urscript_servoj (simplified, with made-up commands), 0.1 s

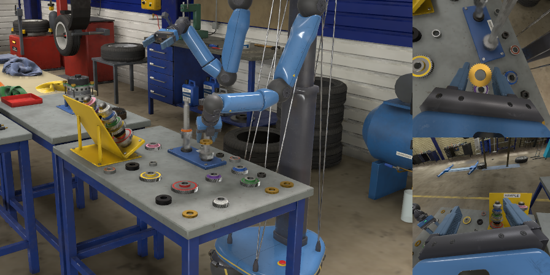R joints 49 3 141 61 -92 148, 460 -356 494, 91 28 -31, 30 -95 0, 94. L joints -5 18 75 37 -107 75, 480 51 163, -29 -55 -78, -89 46 1, 52. Torso joints 805. Base. Camera 1770 1694 815, -59 -75 -30, -79 62 1
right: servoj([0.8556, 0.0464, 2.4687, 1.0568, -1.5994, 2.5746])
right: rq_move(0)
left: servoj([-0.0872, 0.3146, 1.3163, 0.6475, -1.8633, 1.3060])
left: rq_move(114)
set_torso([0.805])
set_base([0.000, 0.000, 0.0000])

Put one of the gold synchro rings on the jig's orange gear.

right: servoj([0.8572, 0.0461, 2.4692, 1.0585, -1.6002, 2.5743])
left: servoj([-0.1849, 0.3272, 1.3771, 0.6801, -1.8900, 1.3896])
left: rq_move(141)
set_base([0.000, 0.000, -0.0001])
